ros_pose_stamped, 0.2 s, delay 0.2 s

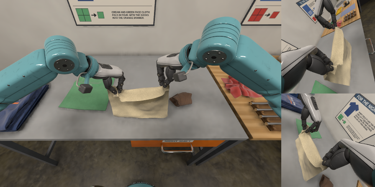R 454 -82 1094, 3 2 -100, 85 52 4, 0, tips 15 36 125, 21 48 125, 5 50 126. L 454 95 1051, 2 -2 -100, -67 74 -3, 2, tips 16 -40 124, 21 -55 127, 4 -59 123. Base. Head 0 49. Camera 134 0 1398, 66 0 -75, 0 -100 0
right_pose: {position: {x: 0.4542, y: -0.0819, z: 1.0943}, orientation: {x: 0.489, y: 0.872, z: 0.015, w: 0.010}}
right_gripper: {position: 0.0000}
right_thumb: {thumb_x: 0.0154, thumb_y: 0.0362, thumb_z: 0.1246}
right_index: {index_x: 0.0211, index_y: 0.0479, index_z: 0.1249}
right_middle: {middle_x: 0.0050, middle_y: 0.0497, middle_z: 0.1257}
left_pose: {position: {x: 0.4541, y: 0.0950, z: 1.0512}, orientation: {x: -0.358, y: 0.934, z: -0.014, w: 0.006}}
left_gripper: {position: 0.0017}
left_thumb: {thumb_x: 0.0157, thumb_y: -0.0401, thumb_z: 0.1242}
left_index: {index_x: 0.0214, index_y: -0.0548, index_z: 0.1268}
left_middle: {middle_x: 0.0041, middle_y: -0.0587, middle_z: 0.1225}
base: {forward: 0.0000, left: 0.0000, turn_left: 0.000}
head: {pan: 0.001, tilt: 0.850}

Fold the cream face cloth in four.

right_pose: {position: {x: 0.4548, y: -0.0815, z: 1.0943}, orientation: {x: 0.490, y: 0.872, z: 0.015, w: 0.010}}
right_thumb: {thumb_x: 0.0205, thumb_y: 0.0761, thumb_z: 0.1033}
right_index: {index_x: 0.0177, index_y: 0.0219, index_z: 0.1095}
right_middle: {middle_x: 0.0049, middle_y: 0.0353, middle_z: 0.1169}
left_pose: {position: {x: 0.4544, y: 0.0956, z: 1.0514}, orientation: {x: -0.358, y: 0.934, z: -0.014, w: 0.006}}
left_gripper: {position: 0.0004}
left_thumb: {thumb_x: 0.0199, thumb_y: -0.0771, thumb_z: 0.1025}
left_index: {index_x: 0.0185, index_y: -0.0245, index_z: 0.1106}
left_middle: {middle_x: 0.0044, middle_y: -0.0529, middle_z: 0.1198}
base: {forward: 0.0001, left: 0.0000, turn_left: 0.000}
